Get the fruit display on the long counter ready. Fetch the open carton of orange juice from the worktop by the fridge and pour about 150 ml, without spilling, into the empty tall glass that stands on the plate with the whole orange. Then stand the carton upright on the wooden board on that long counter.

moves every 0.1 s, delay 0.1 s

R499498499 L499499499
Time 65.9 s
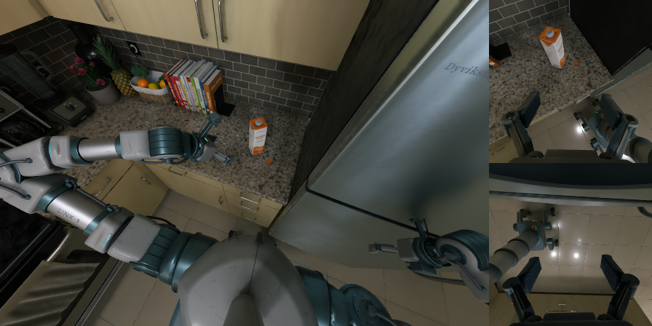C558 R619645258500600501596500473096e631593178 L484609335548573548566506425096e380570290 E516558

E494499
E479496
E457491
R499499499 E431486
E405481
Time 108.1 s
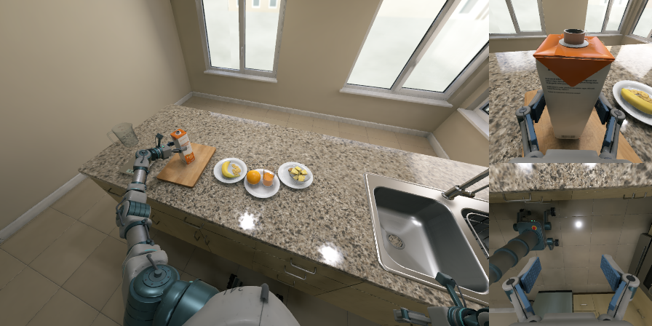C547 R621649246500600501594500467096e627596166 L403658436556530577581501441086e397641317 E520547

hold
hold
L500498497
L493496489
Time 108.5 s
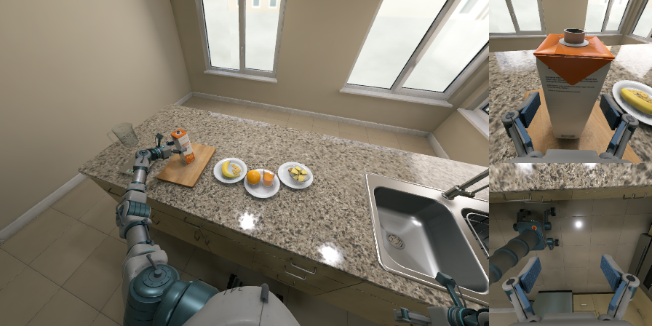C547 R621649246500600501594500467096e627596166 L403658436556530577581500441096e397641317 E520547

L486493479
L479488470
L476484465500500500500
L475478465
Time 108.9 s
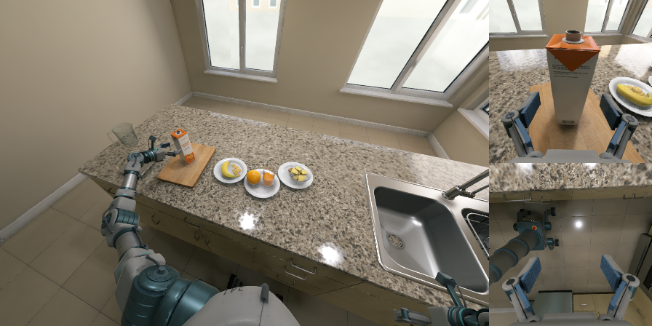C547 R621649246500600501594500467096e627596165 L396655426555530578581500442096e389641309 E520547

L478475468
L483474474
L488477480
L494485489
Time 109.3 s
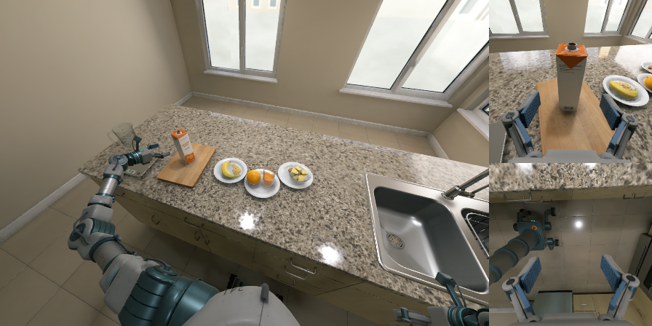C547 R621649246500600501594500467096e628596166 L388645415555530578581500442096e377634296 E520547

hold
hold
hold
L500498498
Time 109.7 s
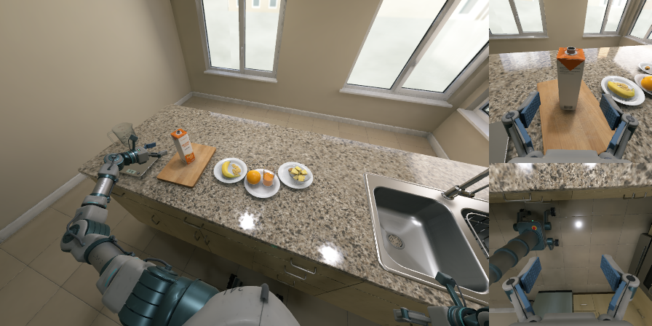C547 R621649246500600501594500467096e628596166 L387643414556530577581500442096e376631294 E520547

hold
hold
L501498498
hold
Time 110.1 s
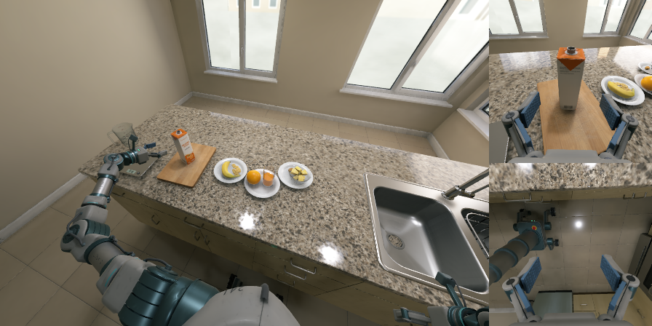C547 R621649246500600501594500467096e628596166 L387643414556530577581500442096e376631294 E520547

hold
hold
hold
hold
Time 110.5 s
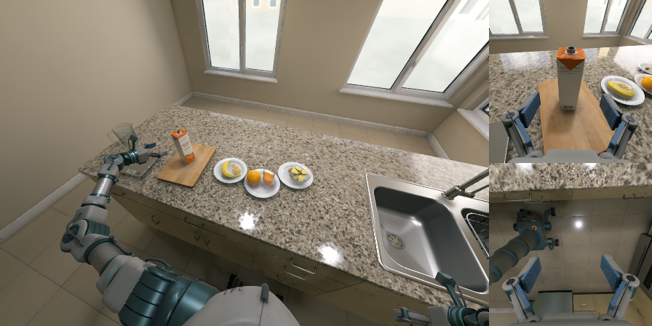C547 R621649246500600501594500467096e627596166 L387643413556530577581500442096e375631294 E520547

hold
hold
hold
hold
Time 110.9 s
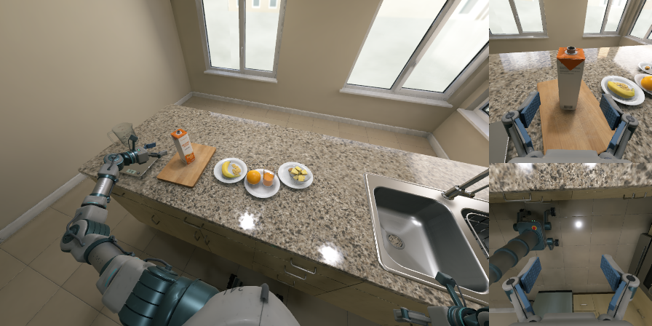C547 R621649246500600501594500467096e627596166 L387643413556530577581500442096e375631294 E520547

hold
hold
hold
hold
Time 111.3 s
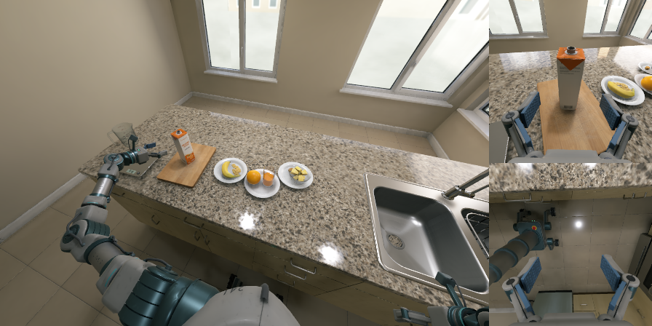C547 R621649246500600501594500467096e628596166 L387643413556530577581500442096e375631294 E520547

done
